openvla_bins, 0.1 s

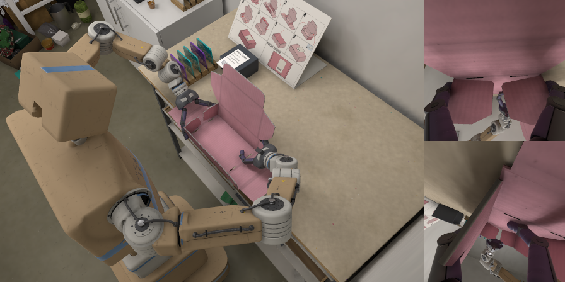R 132 18 1270, -40 -29 87, -63 78 -2, 46, tips 0 -31 147, 0 31 147. L -33 -60 1350, 53 82 21, 78 -57 25, 126, tips 0 93 133, 0 -81 142. Base. Camera 1968, -11 -53 -84

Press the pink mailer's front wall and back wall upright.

128 128 128 128 128 128 131 128 128 128 128 128 128 128 128 128 128 128 128 255 128 127 129 128 128 128 128 128 128
